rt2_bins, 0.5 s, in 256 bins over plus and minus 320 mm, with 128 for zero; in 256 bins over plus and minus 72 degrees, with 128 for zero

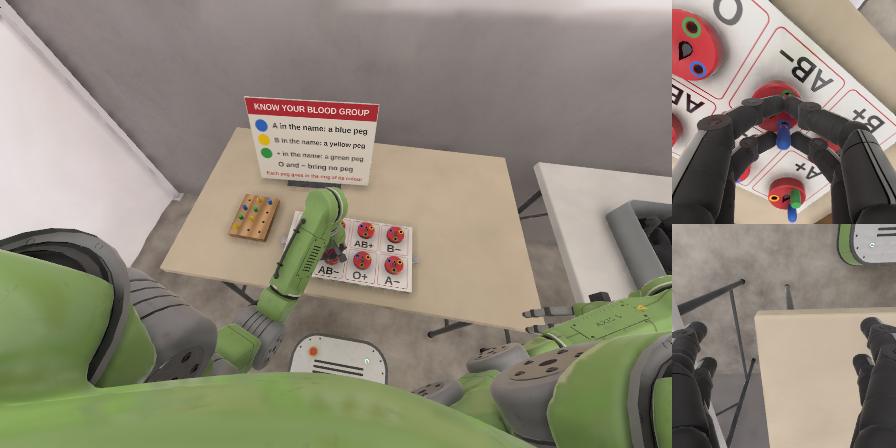R 270 -527 110, 0 0 -100, 1 100 0, 126, tips 18 -74 147, 18 74 147, -18 74 147, -18 -74 147. L 397 81 65, 0 0 -100, -58 81 0, 0, tips 18 6 146, 18 -7 146, -18 -13 146, -18 13 146. Base. Camera 97 10 767, 49 8 -87, 16 -99 0

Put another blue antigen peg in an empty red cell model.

0 128 128 128 128 128 128 0 128 128 128 128 128 128 128 128 128 128 128 128 128 128 122 128 128 128 255 128 128 128 128 128 128 128 128 128 128 128 128 128 128 128
